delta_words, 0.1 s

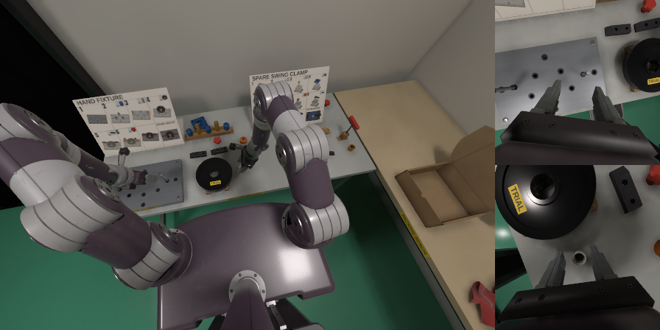R -34 832 423, -38 93 -1, -2 0 100, 48. L -422 717 312, 6 92 38, 99 0 -15, 60. Base. Camera 882, 0 89 46, 100 0 0

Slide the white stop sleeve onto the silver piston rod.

R down 15 tipaway 0 L right 0 B500500500
